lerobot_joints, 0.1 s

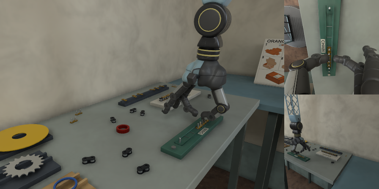R joints 5 34 2 139 -16 3 10, 488 -23 907, 6 0 -100, 100 3 6, 10, tips 0 -19 158, 30 102 173, 0 15 160, -30 102 172. Torso joints 606. Camera 221 524 1159, 65 -70 -30, -74 -68 0
{"j1.pos": 4.7, "j2.pos": 34.0, "j3.pos": 1.6, "j4.pos": 139.3, "j5.pos": -15.5, "j6.pos": 3.3, "j7.pos": 10.2, "grip.pos": 6, "thumb_x.pos": 0.0, "thumb_y.pos": -18.6, "thumb_z.pos": 158.0, "index_x.pos": 30.3, "index_y.pos": 102.5, "index_z.pos": 172.9, "middle_x.pos": 0.0, "middle_y.pos": 14.6, "middle_z.pos": 160.1, "ring_x.pos": -30.3, "ring_y.pos": 102.3, "ring_z.pos": 172.4, "t1.pos": 605.8}

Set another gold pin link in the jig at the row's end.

{"j1.pos": 10.4, "j2.pos": 34.0, "j3.pos": 3.2, "j4.pos": 134.4, "j5.pos": -13.7, "j6.pos": 8.3, "j7.pos": 10.8, "grip.pos": 7, "thumb_x.pos": 0.0, "thumb_y.pos": -19.6, "thumb_z.pos": 158.0, "index_x.pos": 30.3, "index_y.pos": 121.5, "index_z.pos": 159.9, "middle_x.pos": 0.0, "middle_y.pos": 16.6, "middle_z.pos": 160.1, "ring_x.pos": -30.3, "ring_y.pos": 121.3, "ring_z.pos": 159.4, "t1.pos": 605.6}
